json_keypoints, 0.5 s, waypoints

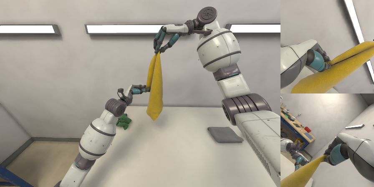R 753 -100 1472, 17 52 -83, -14 85 51, 0, tips 22 48 153, 30 65 155, 6 60 153. L 747 -44 1233, 30 -95 1, -95 -30 -1, 0, tips 21 -46 154, 31 -63 155, 6 -60 154. Base. Head 0 30. Camera 172 0 1525, 87 0 -50, 0 -100 0
{"right": {"points": [732.1, -163.3, 1572.3, 754.5, -109.0, 1467.1, 751.7, -92.0, 1477.2], "thumb": [21.8, 48.1, 153.5], "index": [30.1, 64.5, 155.5], "middle": [5.9, 59.8, 152.6]}, "left": {"points": [711.3, 70.6, 1232.0, 737.5, -46.9, 1232.9, 756.6, -41.0, 1233.2], "thumb": [21.1, -46.1, 154.1], "index": [30.6, -63.3, 155.1], "middle": [6.1, -59.7, 154.0]}, "base": [0.0, 0.0, 0.000], "head": [0.001, 0.522]}

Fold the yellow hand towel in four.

{"right": {"points": [731.8, -163.4, 1572.8, 754.2, -109.1, 1467.6, 751.4, -92.1, 1477.7], "thumb": [26.2, 84.7, 135.9], "index": [27.6, 36.7, 142.0], "middle": [6.8, 51.4, 147.7]}, "left": {"points": [711.3, 70.6, 1232.0, 737.4, -46.9, 1232.9, 756.5, -41.0, 1233.1], "thumb": [26.2, -85.7, 136.2], "index": [27.9, -36.3, 142.7], "middle": [6.8, -48.7, 147.7]}, "base": [0.1, -0.2, 0.000], "head": [0.001, 0.524]}
